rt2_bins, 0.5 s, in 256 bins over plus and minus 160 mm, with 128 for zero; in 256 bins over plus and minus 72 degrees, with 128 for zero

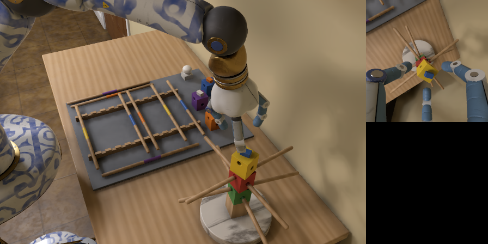R 591 -270 287, 25 2 -97, 52 -85 12, 62, tips 0 -39 147, 34 19 147, -34 20 147. Base. Camera 272 -706 807, 29 67 -68, 92 -40 0

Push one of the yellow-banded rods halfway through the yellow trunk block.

0 108 227 91 122 136 158 205 128 135 127 121 124 127 135 124 127 128 128 128
